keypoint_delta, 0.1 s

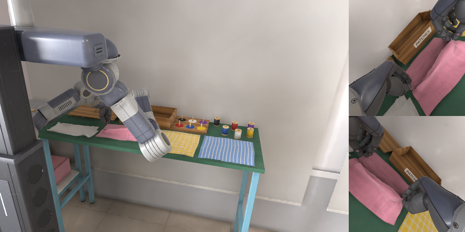R -153 577 1174, 0 100 0, -3 0 100, 0, tips 15 40 123, 21 52 125, 4 52 124, -13 47 122, -28 50 110. L -340 578 1218, 0 100 1, -47 1 -88, 0, tips 15 -42 124, 21 -54 126, 4 -51 125, -12 -49 122, -28 -51 110. Base. Camera 631, 1 40 92, 100 -4 0

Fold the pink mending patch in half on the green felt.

R500497500t502513495i499491496m500498499r500500500l500500500 L501497500t501497499i500504499m500501500r500499500l500499500 B500500500
